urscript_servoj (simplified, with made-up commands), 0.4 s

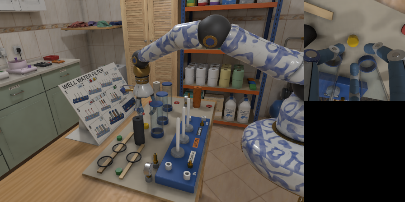R joints -14 58 -35 67 33 66 78, 645 -44 893, -1 0 -100, -17 -98 0, 41, tips 0 -28 147, 25 14 147, -24 14 147. Torso joints 541. Base. Camera 304 675 1308, 35 -84 -41, -93 -37 -4
servoj([-0.2426, 1.0130, -0.6167, 1.1642, 0.5683, 1.1442, 1.3629])
rq_move(182)
set_thumb([0.000, -0.028, 0.147])
set_index([0.025, 0.014, 0.147])
set_middle([-0.024, 0.014, 0.147])
set_torso([0.541])
set_base([0.000, 0.000, 0.0000])

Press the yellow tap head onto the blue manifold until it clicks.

servoj([-0.2356, 1.0601, -0.5901, 1.1903, 0.5891, 1.0643, 1.3442])
rq_move(181)
set_thumb([0.000, -0.029, 0.147])
set_middle([-0.025, 0.014, 0.147])
set_base([0.000, 0.000, -0.0003])
